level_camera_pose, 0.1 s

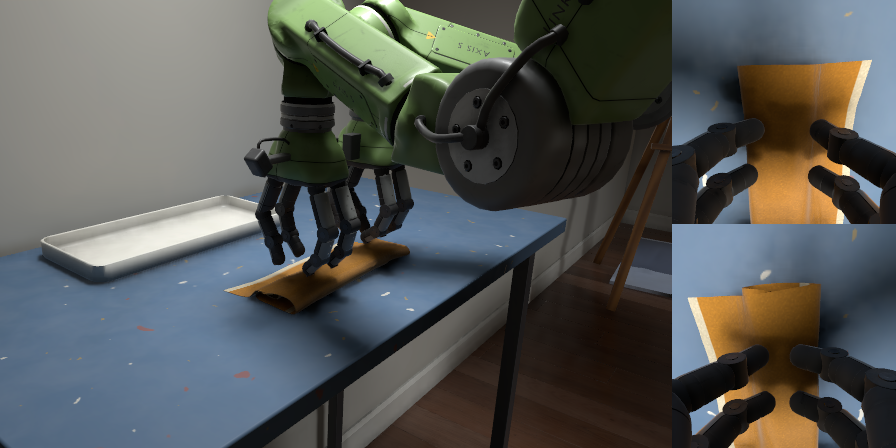R 50 242 741, 0 100 -1, 78 0 -62, 13, tips 19 -17 144, 18 12 143, -18 11 143, -18 -14 143. L -29 242 641, 0 100 0, -79 0 62, 31, tips 19 25 147, 18 -22 147, -18 -27 146, -18 26 146. Base. Camera 1148, 1 30 95, 100 -3 0
R512561435500600499578500438013t500500500i500500500m500500500r500500500 L493561410500600500421500562031t500500500i500500500m500500500r500500500 B500500500

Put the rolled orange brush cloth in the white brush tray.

R512556436501600500578499438000t500509497i500488496m500488496r500512496 L492556411500600500421500562026i500505500
